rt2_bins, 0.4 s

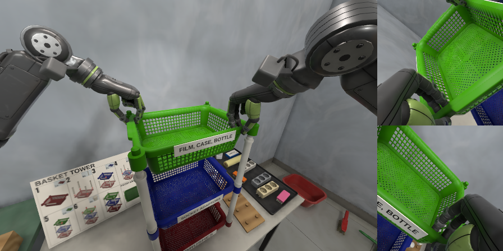R 403 -177 568, 15 -5 -99, 92 37 12, 9, tips 12 32 124, 23 57 125, 0 57 124, -10 43 56, -22 42 51. L 491 125 567, 14 -5 -99, -34 93 -9, 9, tips 14 -31 124, 22 -55 125, 5 -55 125, -10 -43 56, -22 -42 51. Base. Head -6 26. Camera 115 -10 725, 89 -9 -44, -10 -99 0

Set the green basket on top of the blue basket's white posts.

0 129 128 116 128 127 128 255 128 128 128 128 128 128 129 127 128 128 128 128 128 128 128 127 128 116 128 127 129 255 128 128 128 128 128 128 128 128 128 128 128 128 128 128 128 128 128 128 128 128
